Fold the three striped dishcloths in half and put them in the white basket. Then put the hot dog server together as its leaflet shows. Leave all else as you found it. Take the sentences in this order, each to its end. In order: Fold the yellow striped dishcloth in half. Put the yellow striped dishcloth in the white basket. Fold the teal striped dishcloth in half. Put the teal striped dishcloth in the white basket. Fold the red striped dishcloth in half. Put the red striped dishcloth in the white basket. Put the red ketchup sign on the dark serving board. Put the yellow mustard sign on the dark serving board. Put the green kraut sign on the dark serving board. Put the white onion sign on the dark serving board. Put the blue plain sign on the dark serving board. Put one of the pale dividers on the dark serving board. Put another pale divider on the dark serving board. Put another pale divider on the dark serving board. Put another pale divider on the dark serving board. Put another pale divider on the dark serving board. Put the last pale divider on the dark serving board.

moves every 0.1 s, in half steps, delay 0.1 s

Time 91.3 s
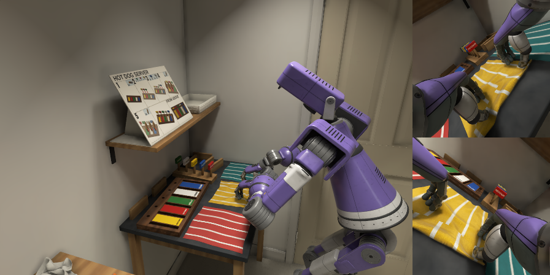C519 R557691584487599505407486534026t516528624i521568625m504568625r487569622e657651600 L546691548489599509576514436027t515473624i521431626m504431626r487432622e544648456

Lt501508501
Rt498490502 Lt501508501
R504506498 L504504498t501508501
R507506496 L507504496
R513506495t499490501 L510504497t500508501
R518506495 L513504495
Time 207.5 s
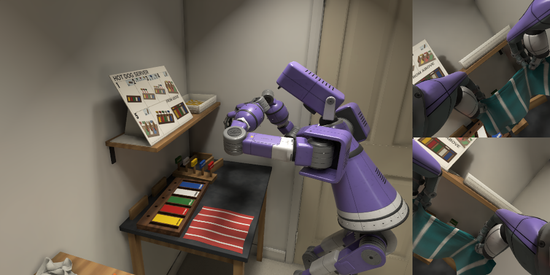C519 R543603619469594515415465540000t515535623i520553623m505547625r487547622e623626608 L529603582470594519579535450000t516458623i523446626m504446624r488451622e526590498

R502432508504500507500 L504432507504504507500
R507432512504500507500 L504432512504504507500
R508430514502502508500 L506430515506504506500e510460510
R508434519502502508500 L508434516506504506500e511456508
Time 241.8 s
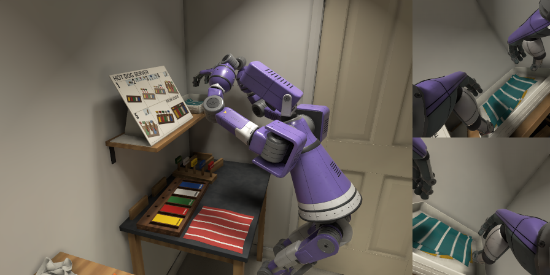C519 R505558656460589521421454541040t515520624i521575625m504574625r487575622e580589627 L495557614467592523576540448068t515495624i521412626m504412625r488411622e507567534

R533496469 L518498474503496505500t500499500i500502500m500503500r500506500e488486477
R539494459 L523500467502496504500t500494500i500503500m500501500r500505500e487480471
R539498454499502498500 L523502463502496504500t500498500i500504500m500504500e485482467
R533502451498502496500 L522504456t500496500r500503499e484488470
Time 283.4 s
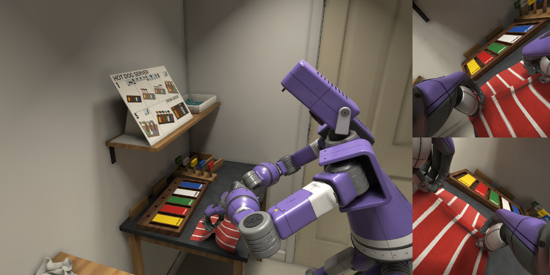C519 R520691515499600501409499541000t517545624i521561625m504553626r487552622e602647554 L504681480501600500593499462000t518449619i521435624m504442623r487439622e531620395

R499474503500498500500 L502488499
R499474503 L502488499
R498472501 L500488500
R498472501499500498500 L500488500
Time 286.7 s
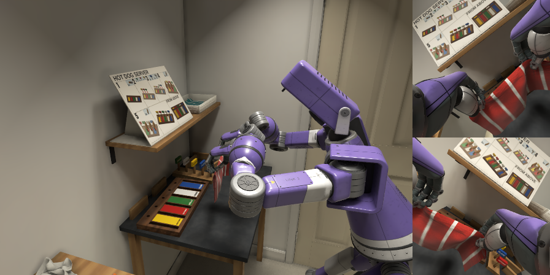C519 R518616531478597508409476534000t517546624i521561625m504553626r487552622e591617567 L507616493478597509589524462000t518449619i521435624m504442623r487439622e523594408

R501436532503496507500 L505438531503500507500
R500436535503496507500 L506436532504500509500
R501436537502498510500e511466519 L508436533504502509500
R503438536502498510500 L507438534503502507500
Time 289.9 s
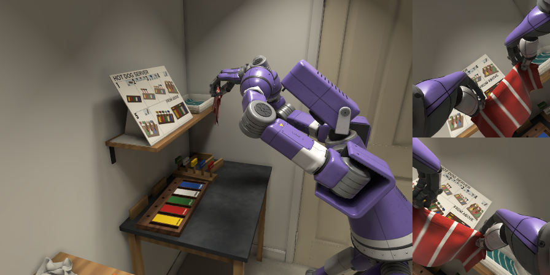C519 R515552575452587512416450521000t517546624i521561625m504553626r487552622e597586576 L510552536455587520579550464000t518449619i521435624m504442623r487439622e537556450

Re467518480
Re463522475
Re464516474
Re466514474
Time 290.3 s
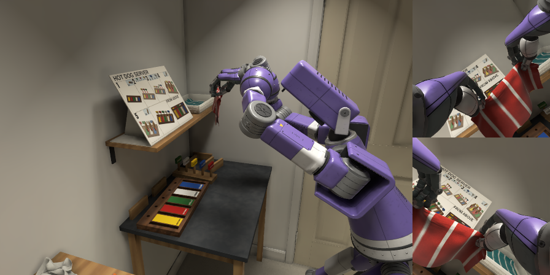C519 R515552575451587512416450520000t517546624i521561625m504553626r487552622e590590571 L510552536455587520579550464000t518449619i521435624m504442623r487439622e537556450

hold
hold
hold
hold
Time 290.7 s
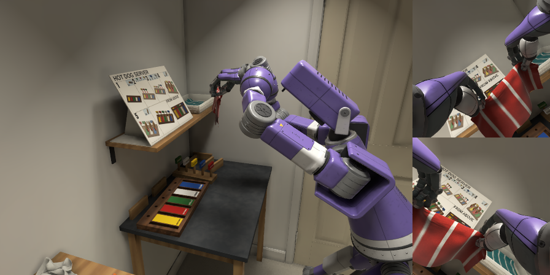C519 R515552575452587512416450521000t517546624i521561625m504553626r487552622e588591569 L510552536455587520579550464000t518449619i521435624m504442623r487439622e537556450

hold
hold
hold
B504498498
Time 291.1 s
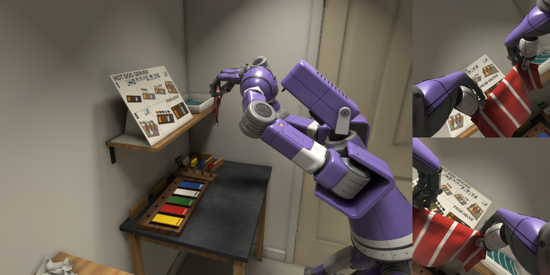C519 R515552575452587512416450521000t517546624i521561625m504553626r487552622e588591569 L510552536455587520579550464000t518449619i521435624m504442623r487439622e537556450

B513493492
B524486485
B535480478
B544475473
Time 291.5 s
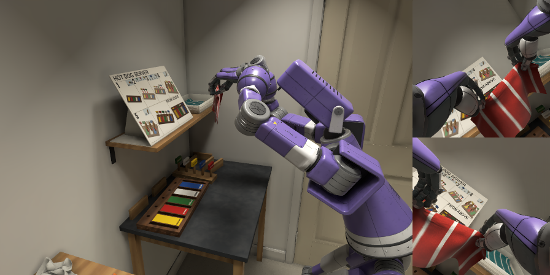C519 R514552588452587514417450524000t517546624i521561625m504553626r487552622e586591580 L508552549455587523577550461000t518449619i521435624m504442623r487439622e530556462

B550471468
B553469466
B554468465
B552470467
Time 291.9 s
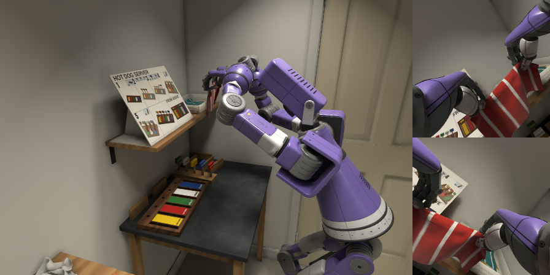C519 R512552622454587519420450532000t517546624i521561625m504553626r487552622e583591606 L502552584458587527573550453000t518449619i521435624m504442623r487439622e516556495

B547472470
B542476473
B533481479
B522487486
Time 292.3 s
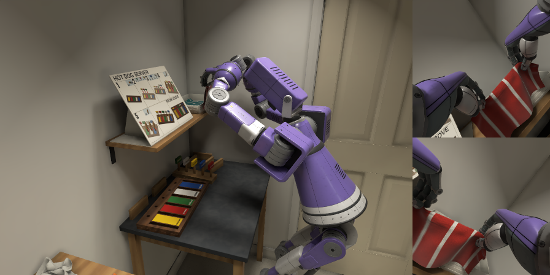C519 R514553649455587522422450539000t517546624i521561625m504553626r487552622e583590627 L500553612460587530569550447000t518449619i521435624m504442623r487439622e507556522

B511494493
hold
hold
hold
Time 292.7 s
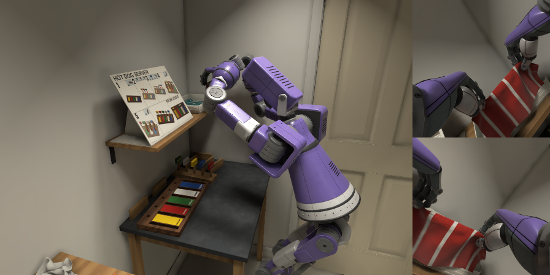C519 R514552652456587523423450540000t517546624i521561625m504553626r487552622e583590630 L501552615461587531568550446000t518449619i521435624m504442623r487439622e506556526

hold
hold
hold
hold
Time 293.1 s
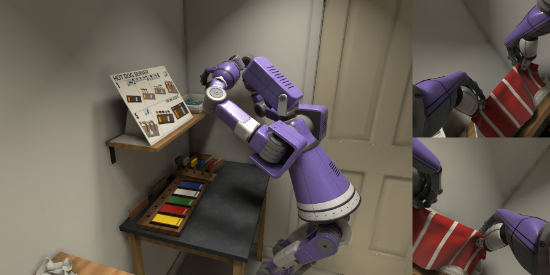C519 R514552652456587523423450540000t517546624i521561625m504553626r487552622e583591630 L500552616461587531568550446000t518449619i521435624m504442623r487439622e506556526

hold
hold
hold
hold
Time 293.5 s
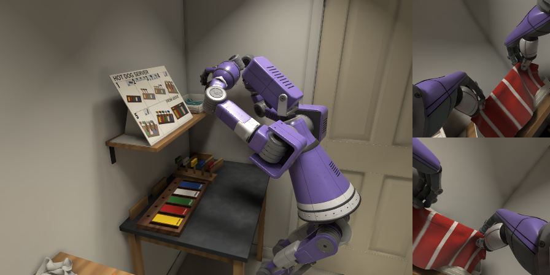C519 R514552652456587523423450540000t517546624i521561625m504553626r487552622e583591630 L500552616461587531568550446000t518449619i521435624m504442623r487439622e506556526

hold
hold
hold
hold
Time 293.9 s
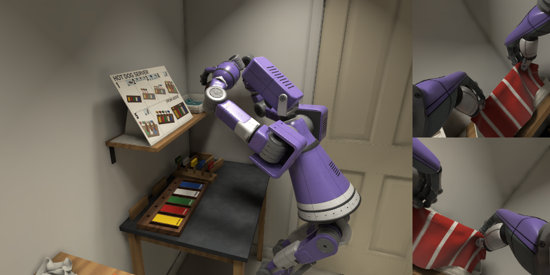C519 R514552652456587523423450540000t517546624i521561625m504553626r487552622e583591630 L500552616461587531568550446000t518449619i521435624m504442623r487439622e506556526

hold
hold
hold
hold
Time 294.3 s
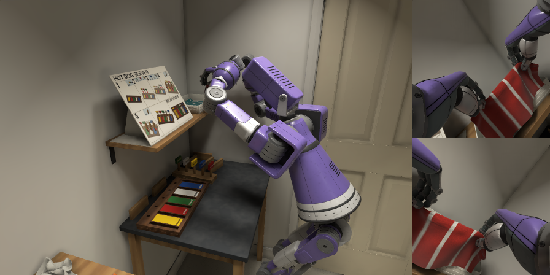C519 R514552652456587523423450540000t517546624i521561625m504553626r487552622e583591630 L500552616461587531568550446000t518449619i521435624m504442623r487439622e506556526

hold
R494502502 L494502502
R486504505 L486504505
R479506509 L479506509
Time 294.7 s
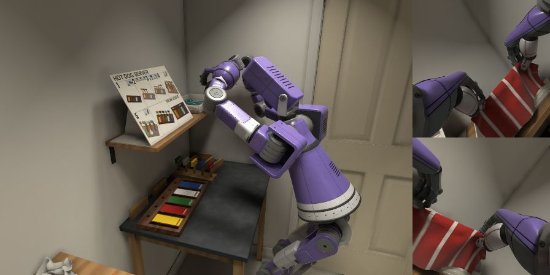C519 R513553653456587523423450540000t517546624i521561625m504553626r487552622e583591630 L499553616461587530568550446000t518449619i521435624m504442623r487439622e506556526

R476506511 L476506511
R471508512 L471508512
R470510513 L471510512500498500500
R470512513 L471512512
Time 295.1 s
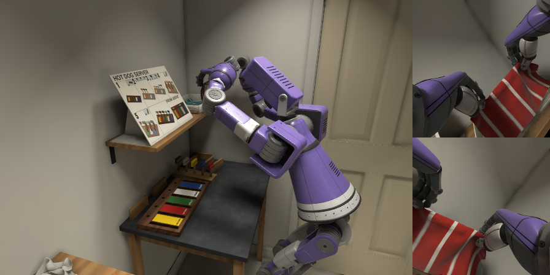C519 R507554656456587523423450540000t517546624i521561625m504553626r487552622e581590628 L493554618461587530569550447000t518449619i521435624m504442623r487439622e505558527

R470512513499500498500 L471512512
R471514512 L470512513499500498500
R473512511 L470514510
R473514511 L473516511
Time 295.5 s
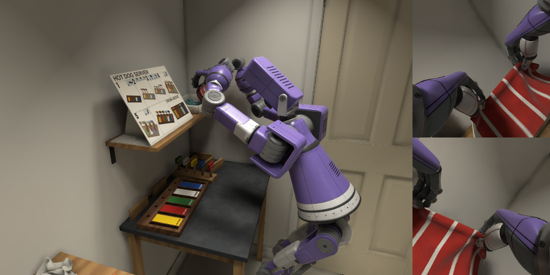C519 R501557658457587522422451540000t517546624i521561625m504553626r487552622e578590627 L487557621461587529569549446000t518449619i521435624m504442623r487439622e505560528

R471516512500500500500 L471516512502498499500
R473518511499500498500 L473516511500498497500
R475518510 L473518511
R475518510500500497500 L473520511499500498500
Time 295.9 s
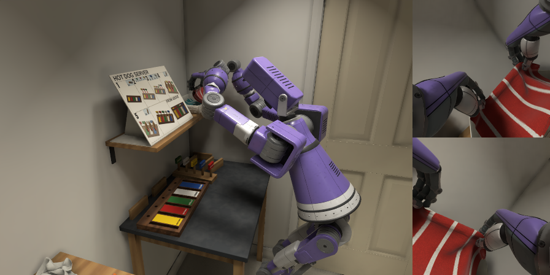C519 R495561661457588521422452540000t517546624i521561625m504553626r487552622e576590625 L481561624462588529570548447000t518449619i521435624m504442623r487439622e504563529

R475520510 L475520510498498497500
R475520510499500498500 L475520510498498497500e502506506
R477522510498502497500 L473522511e501504507
R476522508498502497500 L475522510499500498500
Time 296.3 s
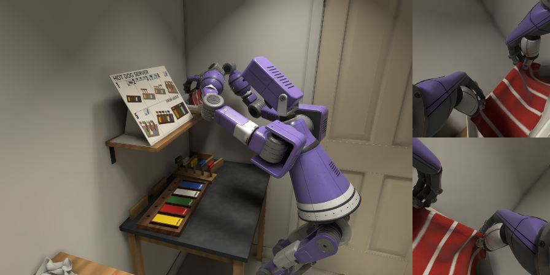C519 R490565663459589521421454541000t517546624i521561625m504553626r487552622e574589624 L476565625464589527572545447000t518449619i521435624m504442623r487439622e504565530

R476522508498500497500 L475524510498500497500
R476522508 L476522511498500497500
R479522509500500497500 L477522510498498497500
R479524509499498496500 L476522508
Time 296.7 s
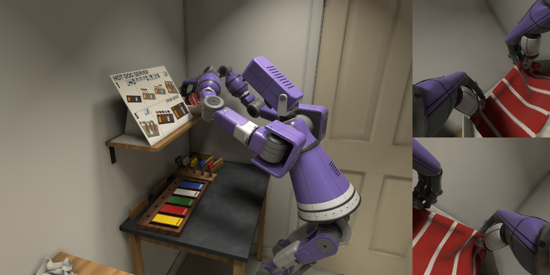C519 R485570664461590520420456541000t517546624i521561625m504553626r487552622e572588622 L471570628466590525573543446000t518449619i521435624m504442623r487439622e505567532

R478524507 L476524508499500498500
R478522507499500498500 L476524508499500498500
R481522508 L476522508
R481520507 L475522510500498500500
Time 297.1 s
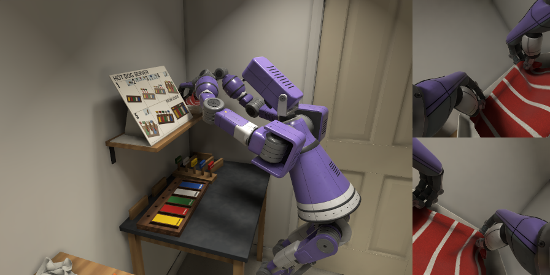C519 R480575666463591519419459541000t517546624i521561625m504553626r487552622e569587620 L465576630467591524574541446000t518449619i521435624m504442623r487439622e505570535

R479522509 L475522510
R482518506 L479518509
R485516504 L482516506
R488512504500502500500 L486510505
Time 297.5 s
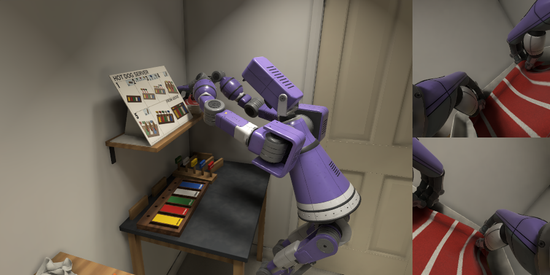C519 R476580668463591519419459541000t517546624i521561625m504553626r487552622e567586618 L460580632467591524574541447000t518449619i521435624m504442623r487439622e506572537

R492508503 L491506505
L496502501
hold
hold
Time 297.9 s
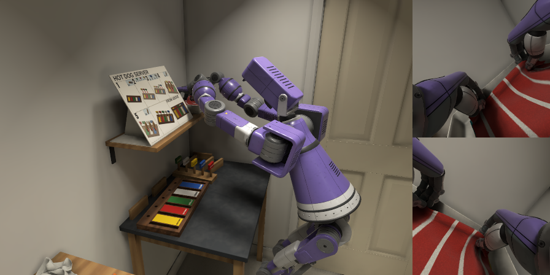C519 R475581668463591519419459542000t517546624i521561625m504553626r487552622e566586618 L459581632467591524574541447000t518449619i521435624m504442623r487439622e507573537

L500500500
L500500500499500498500t499496499
R498500501t499510495i499494498m500497497r500502500 Lt499502501i500504499m500499500r500499500
R497500502t498496499i500498500m500505499r500508500 L500500500t498515504i500501500m500495501r500496500
R494500502t498486500i500501500m500510499r500508499 Lt498523505i500498501m500492502r500494500
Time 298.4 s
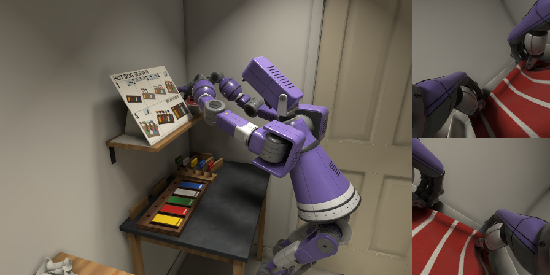C519 R475581668463591519419459542000t517546624i521561625m503553625r487553622e566585617 L459581632467592523574540447000t517450620i521436624m504441623r487439622e507572538

R493500501t498484501i500502500m501510500r500509500 Lt498520504m500493502
R496500501r500505500 Li500497501
R497500502t500495501
R498502501t500499500 Lt500502500
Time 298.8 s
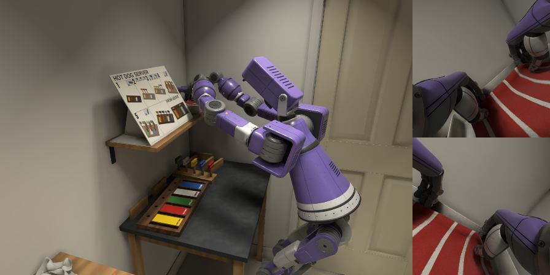C519 R474581668463591519419459542018t515530624i521563625m504563625r487563622e566584616 L459581632467591523574540447023t515472624i521434625m504434626r487433622e507572538

hold
L500502500
hold
hold
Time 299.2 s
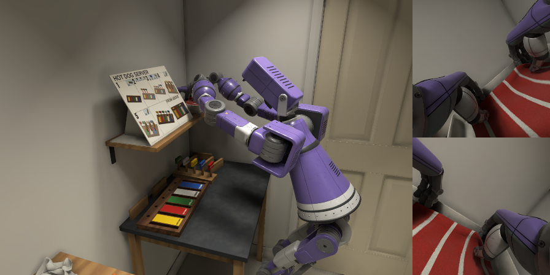C519 R474581668463591519419459542018t515530624i521563625m504564625r487563622e566584616 L459581632467591523574540447025t515473624i521433625m504433626r487433622e507573538

hold
Re506492508
Re515484513
R500498500m500499500e518484514
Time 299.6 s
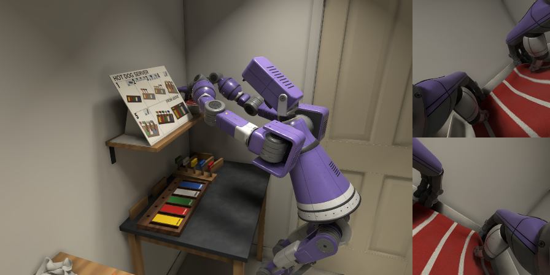C519 R473581669464591519419459542018t515530624i521563625m504564625r487563622e567583618 L459581632467592523574540447025t515473624i521433625m504433626r487433622e507572537

R500498500e518484514
Re514486512 L500504500
Re515478509
Re515478509
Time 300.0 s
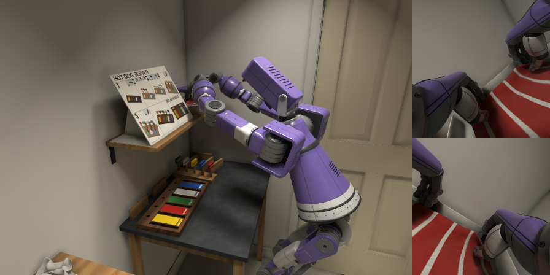C519 R473581669464591519419459542018t515530624i521563625m504563625r487563622e571579620 L459581632467591523574540447025t515473624i521433625m504433626r487433622e507573538

Re513480507
Re512478503 Le500502500
Re510476500
Re510476500
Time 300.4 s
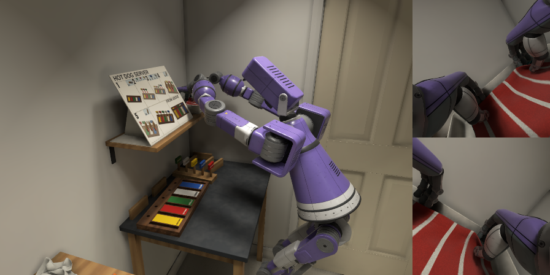C519 R473581668463591519419459542018t515530624i521563625m504563625r487563622e573575621 L459581632467591523574540447025t515473624i521433625m504433626r487433622e507573538

Re513474500
Re510472497 Le499494498
Re506474495
Re504476495
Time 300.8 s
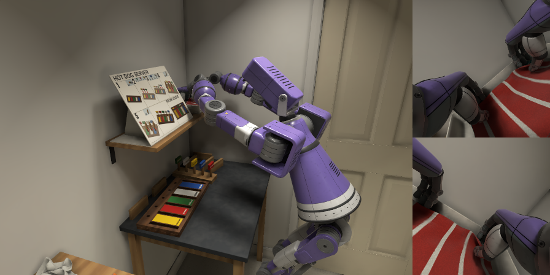C519 R473581669463591519419459542018t515530624i521563625m504563625r487563622e575571621 L459581632467591523574540447025t515473624i521433625m504433626r487433622e507573538

Re501480494
Re501478492
Re501478492
Re498480491
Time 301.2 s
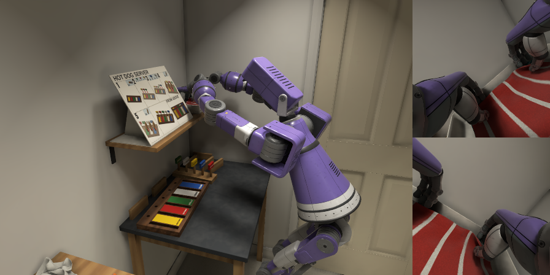C519 R473581669463591519419459542018t515530624i521563625m504563625r487563622e576564619 L459581632467592523574540447025t515473624i521433625m504433626r487433622e507572537

Re497480490
Re497480487
Re496482488
Re493484488
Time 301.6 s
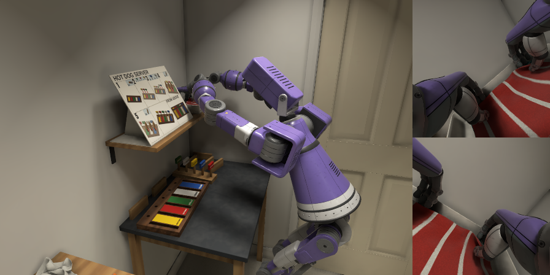C519 R473581669463591519419459542018t515530624i521563625m504563625r487563622e576560616 L459581632467591523574540447025t515473624i521433625m504433626r487433622e507572537

R500498500 L500498500
R496492501 L500492500
R494486502 L500484500
R494480502 L500478500e512480503
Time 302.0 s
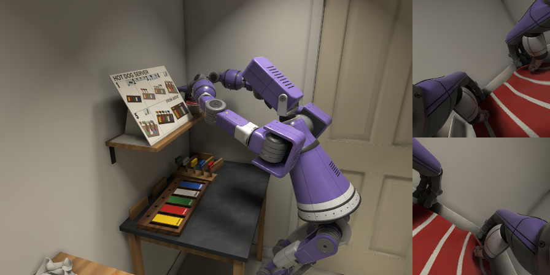C519 R473579669463591519419459542018t515530624i521563625m504563625r487563622e573560614 L459579632467592523574540447025t515473624i521433625m504433626r487433622e508571538

R494474502 L500474500e516474505
R496470501e446534466 L500470500e521474507
R502476499e446536463 L500470500e522476508
R505482496e476514478 L503474498
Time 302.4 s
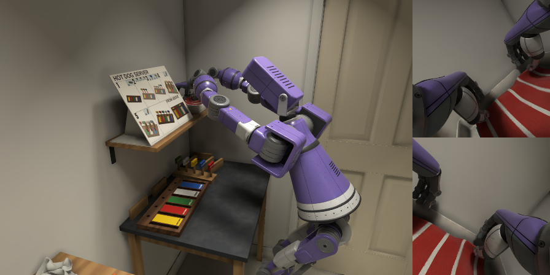C519 R472574669463591518419459542018t515530624i521563625m504563625r487563622e566564610 L459574632467592523574540447025t515473624i521433625m504433626r487433622e511567539

R508476497e508484501 L508474497
R513472497e528468514 L515474496501500502500
R518476497e547460524 L519476492
R521476491e563454532 L521480488501498502500
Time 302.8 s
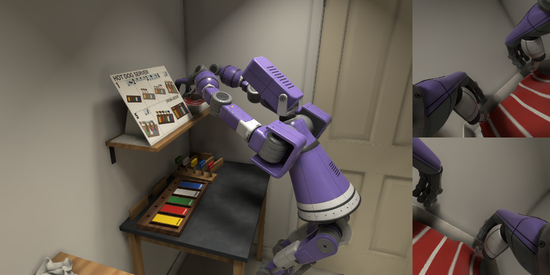C519 R475569668464591519419459542018t515530624i521563625m504563625r487563622e569561610 L461568631467591524574541447025t515473624i521433625m504433626r487433622e513563538

R524478489e563460529 L523482487
R526480488501500502500e557468524 L524484489501500502500
R523488487e546478520 L520490490
R517492492e531488514 L515492493
